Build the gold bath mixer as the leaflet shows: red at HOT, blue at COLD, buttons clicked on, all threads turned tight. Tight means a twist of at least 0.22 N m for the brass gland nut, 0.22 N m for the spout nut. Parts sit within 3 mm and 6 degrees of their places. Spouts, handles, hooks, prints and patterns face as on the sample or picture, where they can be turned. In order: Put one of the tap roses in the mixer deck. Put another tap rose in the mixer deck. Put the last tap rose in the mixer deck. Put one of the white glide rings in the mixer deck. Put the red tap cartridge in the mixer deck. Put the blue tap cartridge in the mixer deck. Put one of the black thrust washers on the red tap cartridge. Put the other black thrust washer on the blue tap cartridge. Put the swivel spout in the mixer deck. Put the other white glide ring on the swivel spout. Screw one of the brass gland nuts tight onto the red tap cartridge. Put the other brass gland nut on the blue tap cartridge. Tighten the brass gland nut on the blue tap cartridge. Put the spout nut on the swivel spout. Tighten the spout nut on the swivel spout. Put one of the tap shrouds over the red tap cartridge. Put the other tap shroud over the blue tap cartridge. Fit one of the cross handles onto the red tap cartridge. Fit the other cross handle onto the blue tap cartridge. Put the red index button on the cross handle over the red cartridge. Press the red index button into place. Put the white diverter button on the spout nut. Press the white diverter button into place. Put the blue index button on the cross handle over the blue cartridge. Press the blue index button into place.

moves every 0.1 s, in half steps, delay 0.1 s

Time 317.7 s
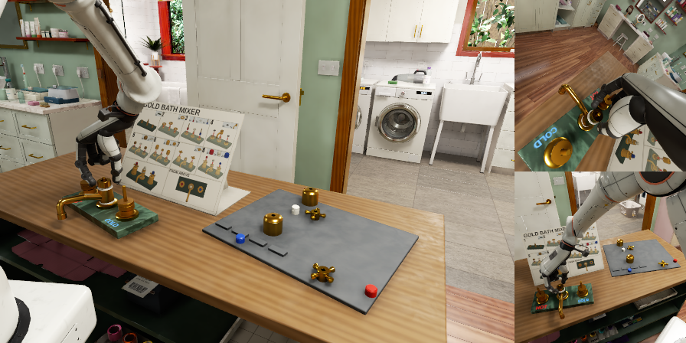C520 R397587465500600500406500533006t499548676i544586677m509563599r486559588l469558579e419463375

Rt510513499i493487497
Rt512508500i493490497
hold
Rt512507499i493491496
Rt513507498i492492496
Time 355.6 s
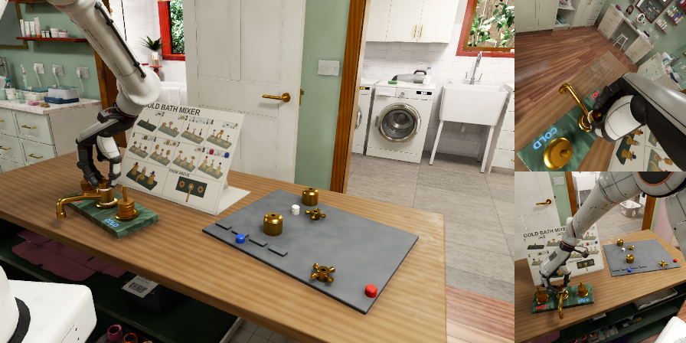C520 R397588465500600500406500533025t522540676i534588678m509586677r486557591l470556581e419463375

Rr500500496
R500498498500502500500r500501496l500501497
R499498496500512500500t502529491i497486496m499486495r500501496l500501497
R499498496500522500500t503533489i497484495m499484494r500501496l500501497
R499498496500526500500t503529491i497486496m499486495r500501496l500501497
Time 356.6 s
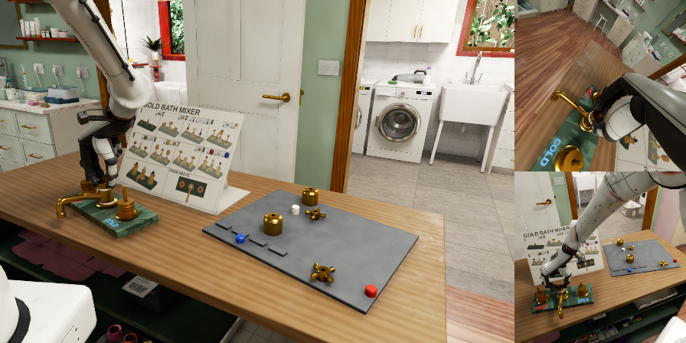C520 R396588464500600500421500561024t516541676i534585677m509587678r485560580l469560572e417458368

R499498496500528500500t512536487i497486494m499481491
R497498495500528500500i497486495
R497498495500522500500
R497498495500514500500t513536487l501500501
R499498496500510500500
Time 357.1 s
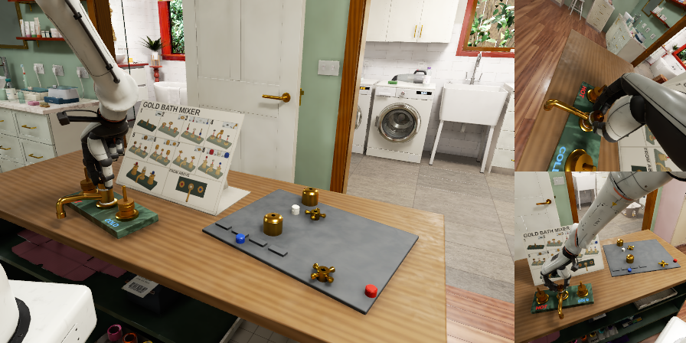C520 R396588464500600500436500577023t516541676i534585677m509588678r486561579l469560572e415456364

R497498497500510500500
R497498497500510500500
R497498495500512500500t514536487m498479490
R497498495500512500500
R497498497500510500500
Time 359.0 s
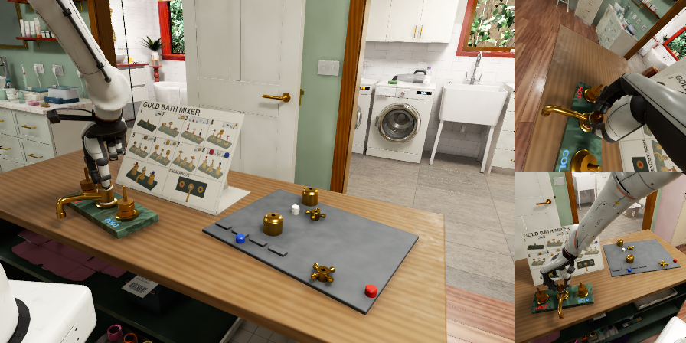C520 R396586464500600500444500583032t520537676i534589677m508592678r486561579l469560572e414454361

R502466498m501506500r500498506l501496509
R502470498t501500500m501501500r500496506l500498504
R500480498r500498505l500500502
Rr500498504l501500502
Rr500500503
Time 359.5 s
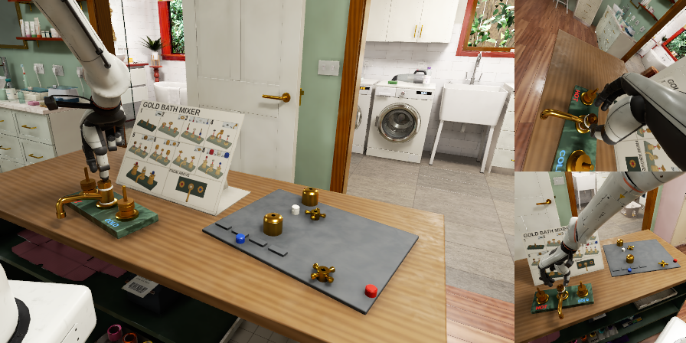C520 R396579464500600500444500583045t521533676i534599678m509600678r486556590l469557580e414453357

Rr500501502l500500502
R503496497t500497500i500504500m500503500r500501502l500500502
R505480497t500491500i500510500m500509500
R509460496t500491500i500510500m500509500l501499501
R527444492500502500500m500506500l501499501
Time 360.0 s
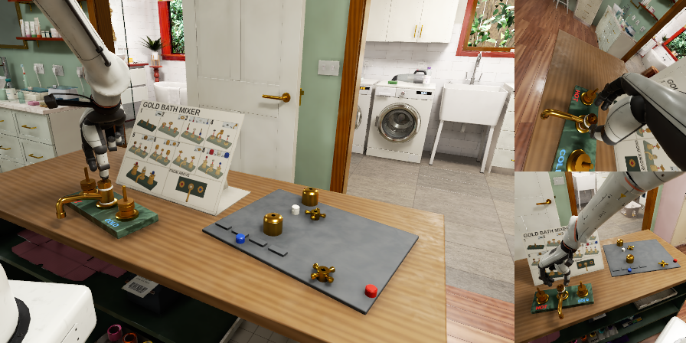C520 R397577464500600500444500583058t521527676i534606678m509606678r486557593l469556584e414452355

R548438488500504500500
R573446484500508500500
R593460480500510500500
R603474478498512500500
R608486477498514500500
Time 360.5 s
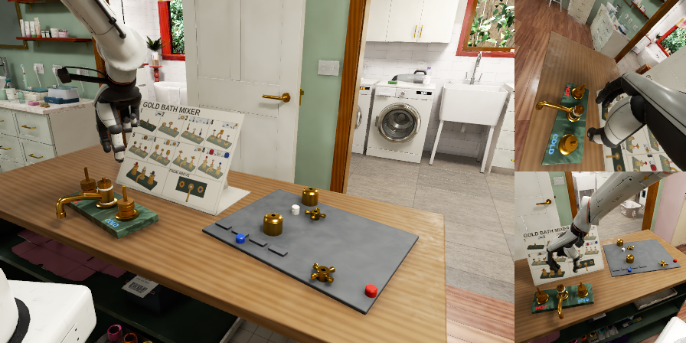C520 R414563460500600501449499586065t521523676i534610678m509610678r486557594l470555584e417449345

R608496477498516500500
R607500479498516500500
R609502482498516498500
R608506484498518498500
R609506488498518498500
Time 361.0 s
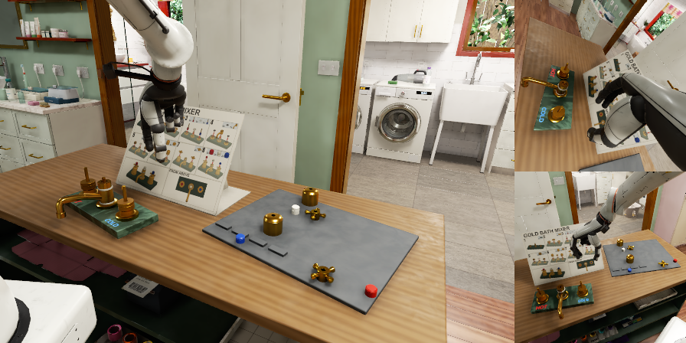C520 R443563455499600501463499593065t521523676i534610678m509610678r486557594l470555584e423449344

R610506494498518498500
R607506500500518498500
R608506504500520498500
R606504510498520498500
R606504514498518498500
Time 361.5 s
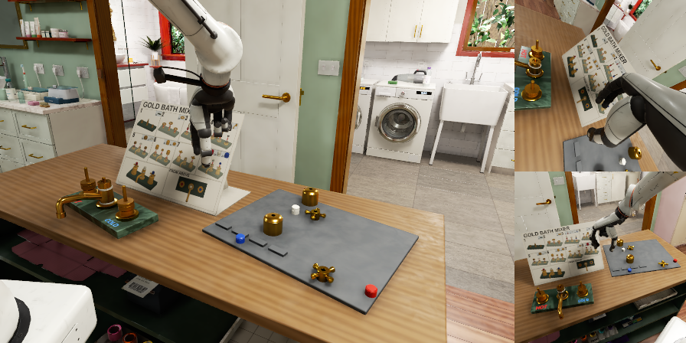C520 R473565455499600500480500598065t521523676i534610678m509610678r486557594l470555584e433453350

R606504520500518498500
R603504525502518498500
R602504531501518496500
R599504535501518496500
R598506539501518496500
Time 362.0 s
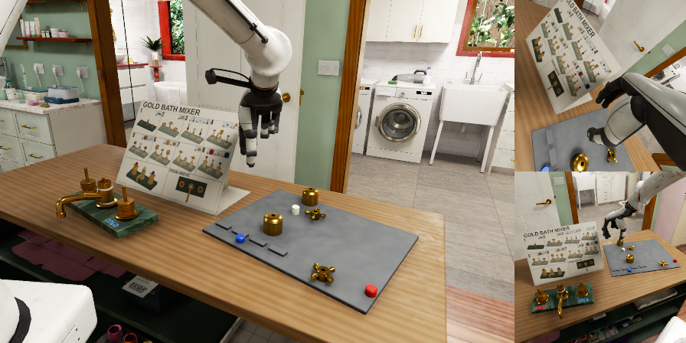C520 R501566462499600499496501600065t521523676i534610678m509610678r486557594l470555584e447462360

R599510541503518497500
R595516542502516498500
R594522540502514498500
R590536539503512497500
R580550537503512497500
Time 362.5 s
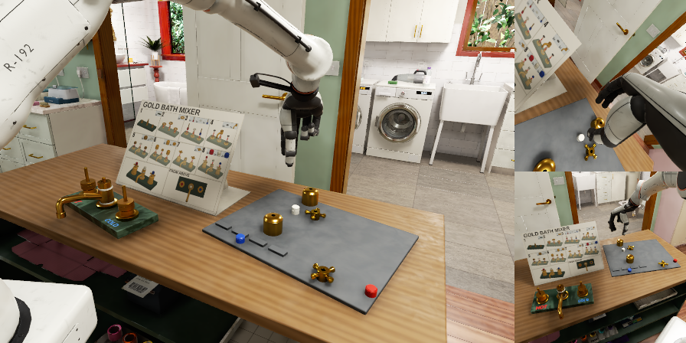C520 R528571473498600499511501599065t521523676i534610678m509610678r486557594l470555584e462480371

R565566529503510497500
R547576521503506497500
R524572512
R509560506
R501530504
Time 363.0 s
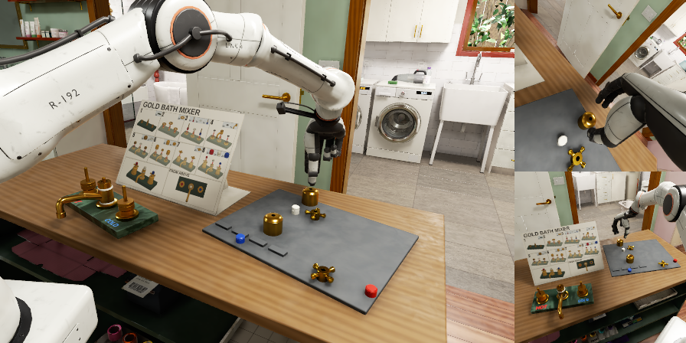C520 R542590479499600499517501599065t521523676i534610678m509610678r486557594l470555584e471497377

hold
hold
hold
hold
hold
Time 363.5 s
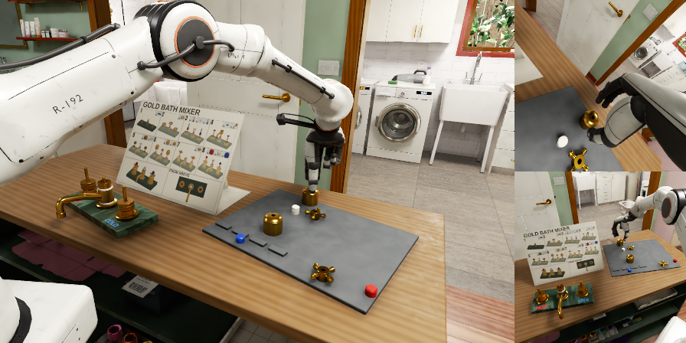C520 R542592480500600500517500599065t521523676i534610678m509610678r486557594l470555584e471497378

R496496499
R494496499
hold
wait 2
R498508498t500507500i500496500m500495500
R499520496
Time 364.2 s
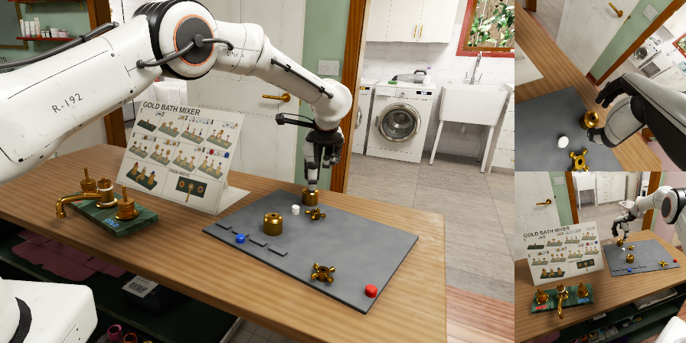C520 R542592480500600500517500599065t521524676i534610678m509610678r486557594l470555584e470497378

R499530496i500496500m500495500
R498532498t500504500i500496500m500495500
R496530499i500496500m500495500
R496526499t500503500i500496500m500495500
R498512500t500503500i500496500m500495500
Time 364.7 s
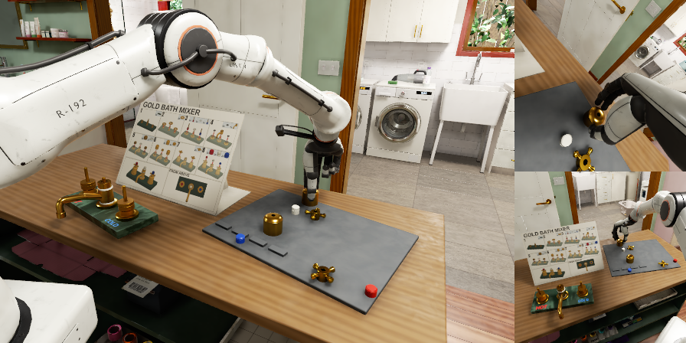C520 R542601479500600500517500599049t521532677i534603678m509601678r486557594l470555584e472501379

Rt500498500i500496501m500495500
Ri500496501m500499500
Ri500495500
Ri500493500
Rt500502500i499498500m500499500
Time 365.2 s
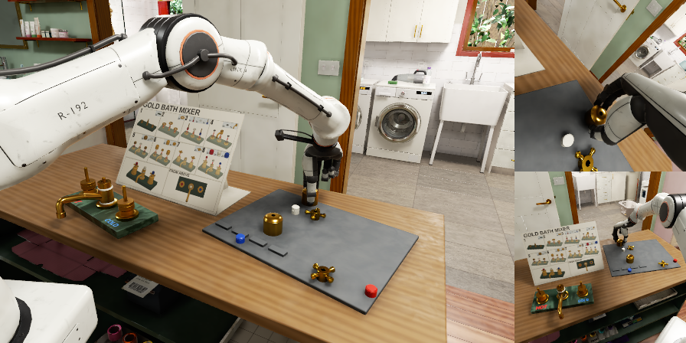C520 R542602480500600500517500599045t521530677i534596678m509597678r486557594l470555584e472501379

Rt501509499i499497499m500495499r500501498l500500499
Rt502517497i499494498m500492498r500500496l501500496
Rt502520496i499491497m500492497r500500496
Ri499490497r500500496l501501496
R497494497t501519496i498489497m500491497r500500496l501501496
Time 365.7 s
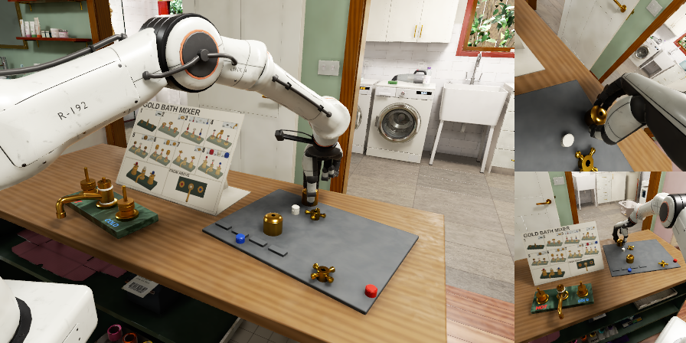C520 R542602480500600500517500599041t521533676i534596678m509594678r486557589l470555581e472501379

R497476497r500501496
R498456498r500501496l500501497
R496432499i499489498r499501496l500501497
R490416498
R481402494r499501497l500501497
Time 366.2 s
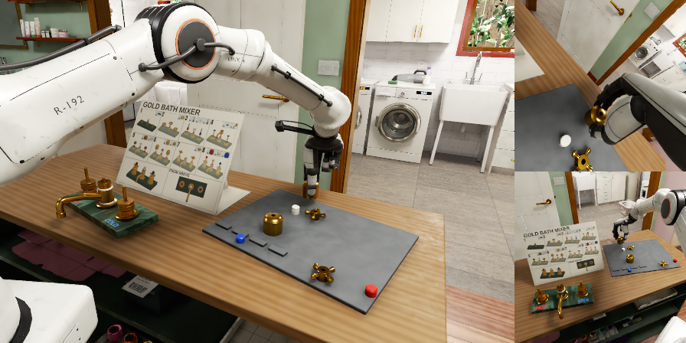C520 R541592479500600500517500599041t521533676i534595678m509594677r486557583l470558575e469494377

R473398492
R459400489
R446404484r500502499l500501499
R431416480
R419430477
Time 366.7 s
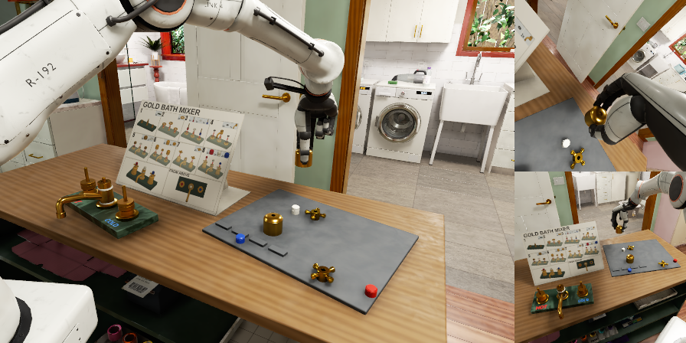C520 R531566477500600501517499599040t521533676i534595678m509594677r486559580l469559573e458475370

R409450475r500502499
R402464472
R396476472
R396486472
R393496474
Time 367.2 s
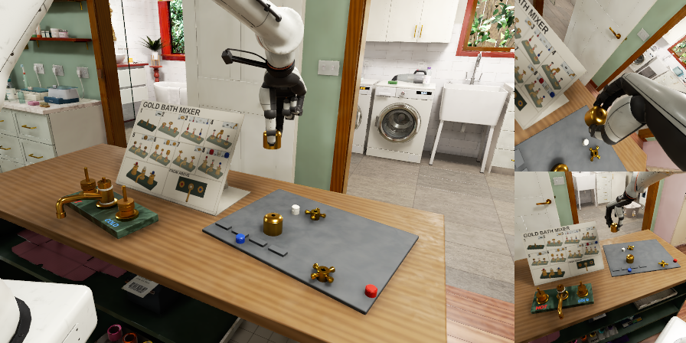C520 R506555470501600501517499598040t521533676i534595678m509594677r486561579l469559572e441458358

R393498476
R392498480
R393498482
R392500486
R394498490
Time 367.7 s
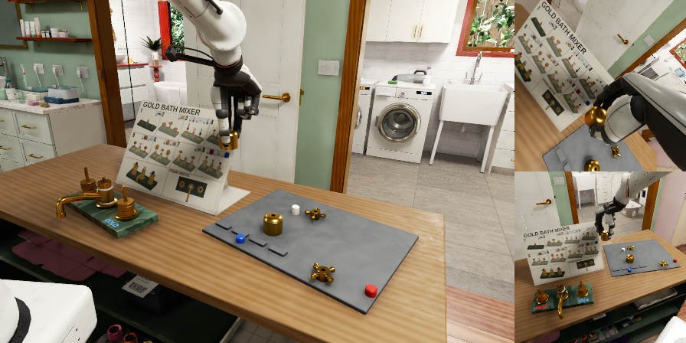C520 R477555464501600501517499598040t521533676i534595678m509594677r486561579l469559572e426450347

R392498496
R391498500
R395498503
R392496506
R393496511
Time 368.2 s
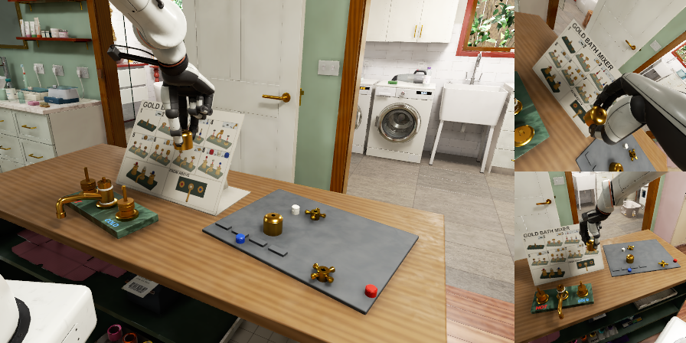C520 R447555464501600500517500599040t521533676i534595678m509594677r486561579l469559572e417447341

R393498513
R396498517
R397498522
R398498526t503520496m499492498
R396500526
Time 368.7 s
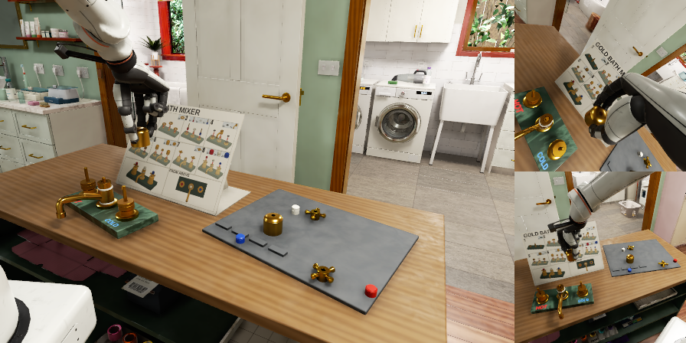C520 R418555469501600500517500599040t521533676i534595678m509594677r486561579l469559572e412448343

R398504526
R398510526
R402520527
R404530525
R419544521
